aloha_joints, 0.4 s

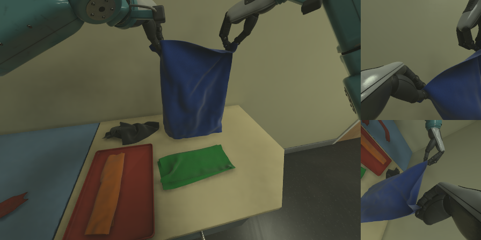R joints 111 37 -49 69 88 -89 -43, 623 -241 1220, 43 -7 -90, 34 94 9, 0, tips 13 44 122, 21 55 124, 5 51 123. L joints 115 19 -70 93 47 -70 62, 623 -17 1232, 51 -27 -82, -80 21 -56, 0, tips 14 -39 125, 23 -47 125, 5 -49 126. Torso joints 235. Base. Head -9 39. Camera 183 -13 1300, 77 -12 -63, -15 -99 0
[2.009, 0.336, -1.223, 1.616, 0.824, -1.226, 1.082, 0.00, 0.014, -0.039, 0.125, 0.023, -0.047, 0.125, 0.005, -0.049, 0.126, 1.935, 0.643, -0.851, 1.203, 1.540, -1.560, -0.756, 0.00, 0.013, 0.044, 0.122, 0.021, 0.055, 0.124, 0.005, 0.051, 0.123, 0.235, 0.000, 0.000, 0.000, -0.152, 0.682]

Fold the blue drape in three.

[1.988, 0.284, -1.243, 1.518, 0.739, -1.149, 1.065, 0.00, 0.017, -0.063, 0.116, 0.019, -0.034, 0.118, 0.005, -0.041, 0.122, 1.902, 0.639, -0.856, 1.148, 1.494, -1.491, -0.861, 0.00, 0.017, 0.055, 0.118, 0.020, 0.046, 0.121, 0.005, 0.049, 0.123, 0.235, 0.000, 0.000, 0.000, -0.150, 0.683]
